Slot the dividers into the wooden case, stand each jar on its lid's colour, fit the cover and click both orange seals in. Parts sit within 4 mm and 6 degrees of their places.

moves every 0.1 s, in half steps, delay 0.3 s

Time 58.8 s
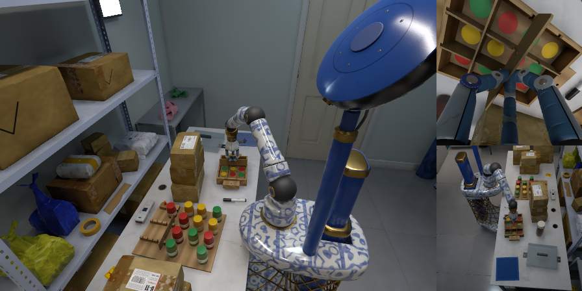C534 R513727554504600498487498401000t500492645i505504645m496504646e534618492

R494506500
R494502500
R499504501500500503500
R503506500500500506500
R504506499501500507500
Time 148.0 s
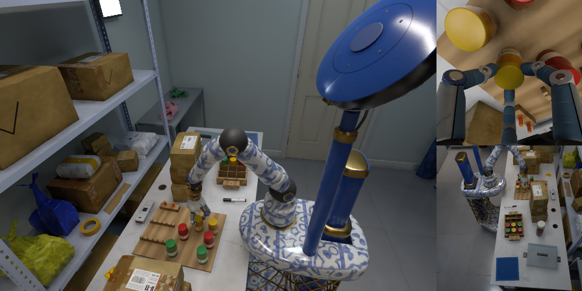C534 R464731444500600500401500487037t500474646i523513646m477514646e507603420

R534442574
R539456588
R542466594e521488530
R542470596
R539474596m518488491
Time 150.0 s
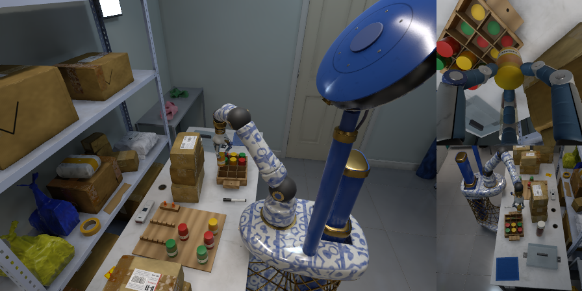C534 R496701537500600499401500487037t500474646i523513646m477513646e514607465

R501510507
hold
hold
hold
hold
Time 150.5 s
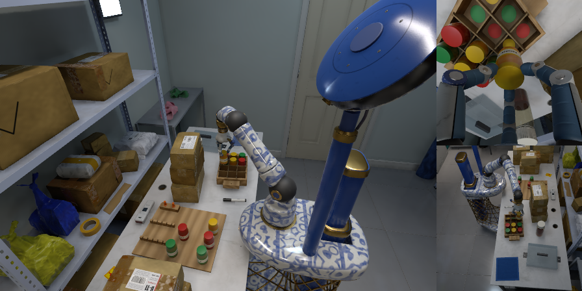C534 R499708549500600499401500487037t500474646i523513646m477513646e512615475

R500518500
R500538500
R501546501m518487491
R501544501
R501538501
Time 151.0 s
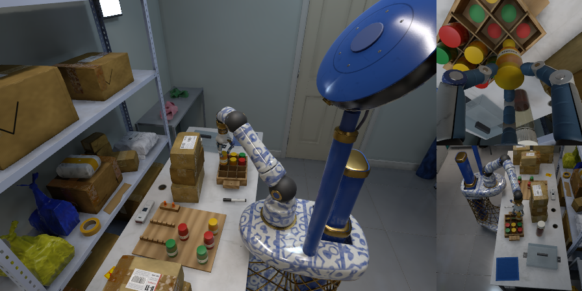C534 R499710549500600500401500487037t500474646i523513646m477513646e512615475

R500532500
R499536499
R500540500
R501538499
R501532499
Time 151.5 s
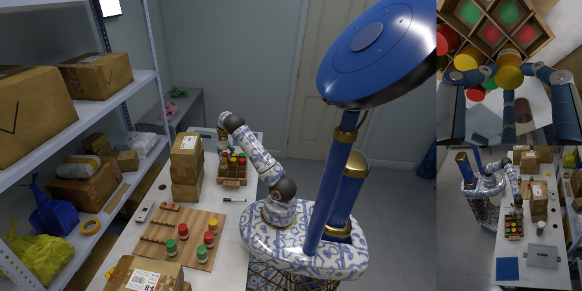C534 R499722549500600500401500487037t500474646i523513646m477513646e510620478

R501522499
R500514500
R500506500i482488491
R500502500
hold
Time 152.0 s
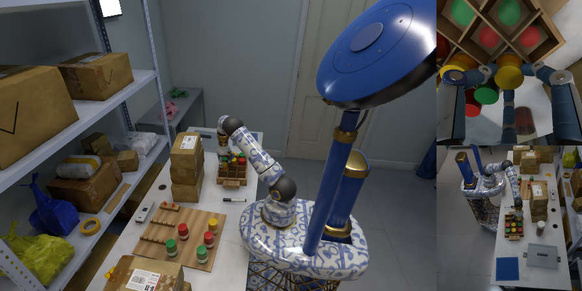C534 R499731549500600500401500487037t500474646i523513646m477513646e509624481

hold
R499502499t500508497i491494496m510494496
R499504499t500501500i499500500m501500500
Rt500499500i501500500m499500500
Rt500498500i501501500m499501500
R500502500t500498500i502501500m499501500
R500496500t500498500i502501500m498501500
R501478499t500493500i506504500m493504500
R500460497m494503500
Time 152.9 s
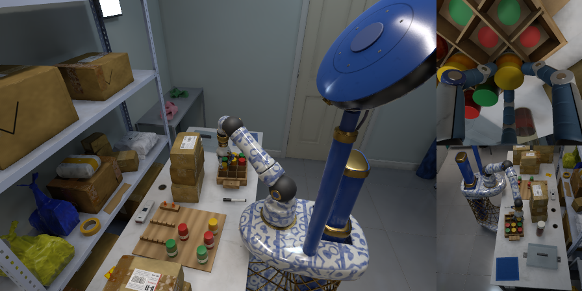C534 R499732549500600500401500487041t500472646i525514646m475514647e509625482

R497448483e503468472
R495444463i502501500e500458458
R489452435e502448442
R485464414e505444431
R482476402e507448428
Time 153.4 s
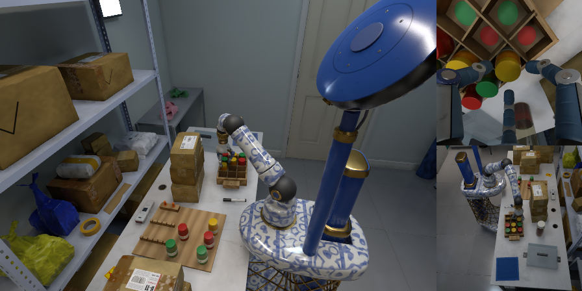C534 R498725548500600500401500487055t500464646i530518646m469518647e510621478

R484486398e509454429
R482492397e510460431
R482494397e515464435
R482496397e517468438
R482498397e520472441
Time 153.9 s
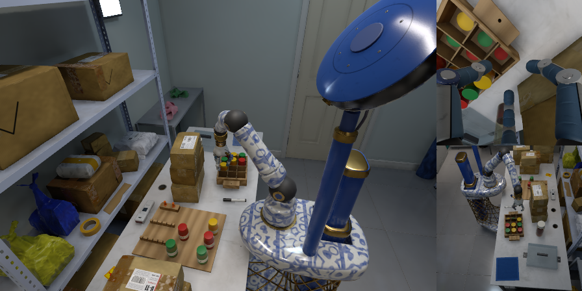C534 R494716525499600501401500487056t500464646i531518646m468518647e511606460

R481500398e522474445
R481500398e524476448
R482498397e526480449
R482498397e527482453
R481498398e527484456
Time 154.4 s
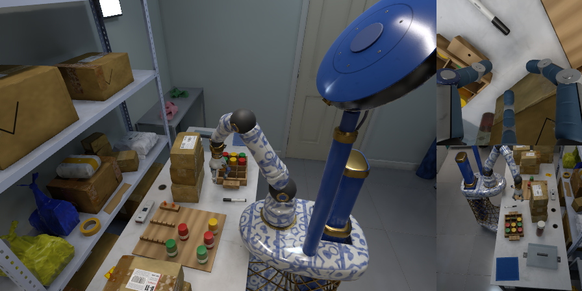C534 R489715496500600501401500487056t500464646i531518646m468518647e517597442

R481498398
R482498397
R482498397
R484500398
R485502397
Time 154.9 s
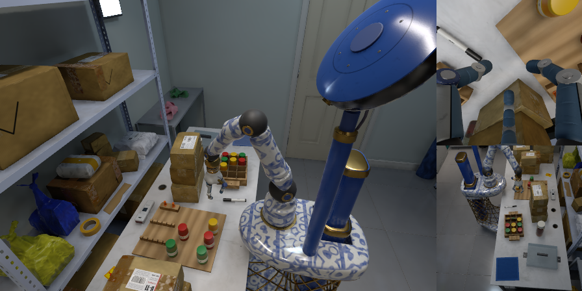C534 R484715468500600501401500487056t500464646i531518646m468518647e524592429

R488506397
R488510400
R491520405e492508460
R493528419e485512459
R495532443
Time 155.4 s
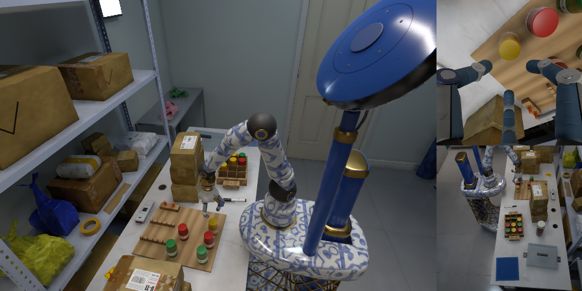C534 R480715439500600501401500487056t500464646i531518646m468518647e530591420

R497530469
R499518487
R500506497
R500500500
hold
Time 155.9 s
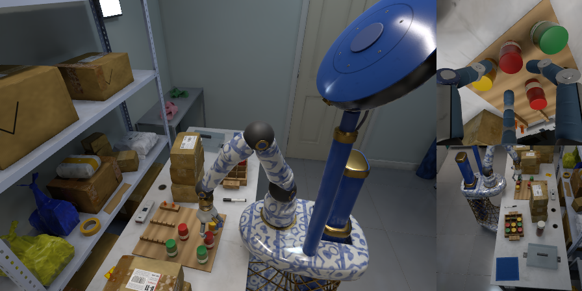C534 R478723420500600501401500487056t500464646i531518646m468518647e525594411

hold
hold
R500512500
R500524500
R500530500
R500532500
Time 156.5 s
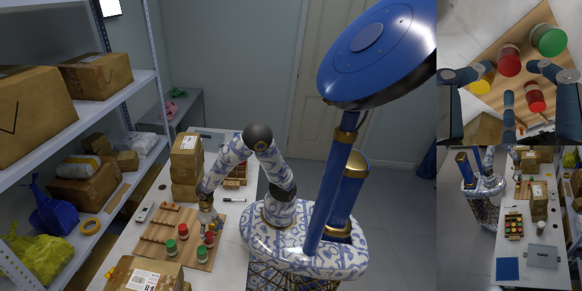C534 R478724420500600500401500487056t500464646i531518646m468518647e525594411

R501526501
R501516501
R500506500
hold
hold
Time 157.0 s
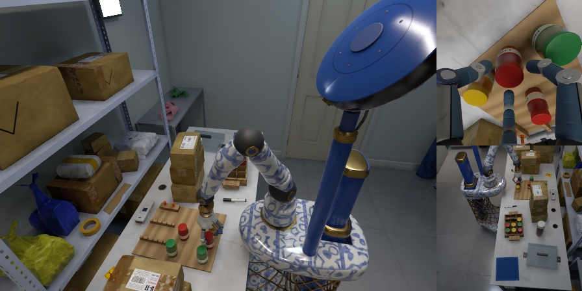C534 R478731420500600500401500487056t500464646i531518646m468518647e518598410

hold
Rt500505500i496497500m505498500
Rt500511500i491495500m510495500
Rt500511500i490494500m511494500
Rt500502500i498499500m502499500
Rt500504498i494497498m506496497
Rt500510495i487493494m514492493
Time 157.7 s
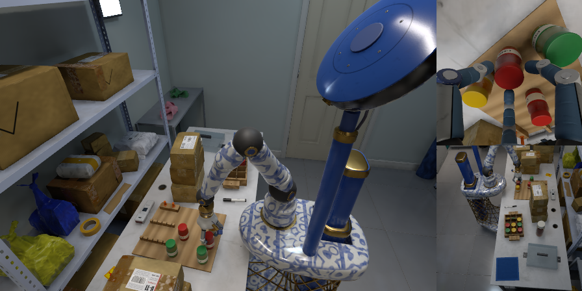C534 R478732420500600500401500487047t500469646i528516646m472516647e517598410

Rt500516494i481489491m520488490
Rt500515494m519489491
R500488500
R500470500
R497446503
R491422508
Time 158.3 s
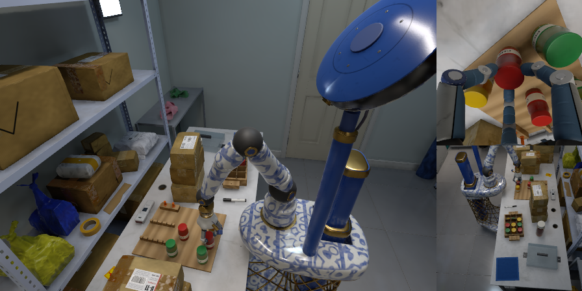C534 R478732420500600500401500487037t500474646i523513646m477513646e517598410

R484414524
R480418542500500500500
R484434564
R495454583
R507472598
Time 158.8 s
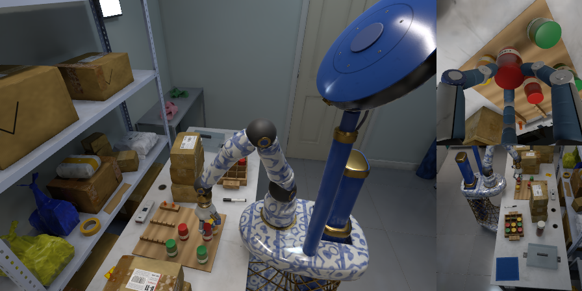C534 R476716422500600500401500487037t500474646i523513646m477513646e529592414

R514484602e498498521
R519490602
R523494601
R529496601
R533494599
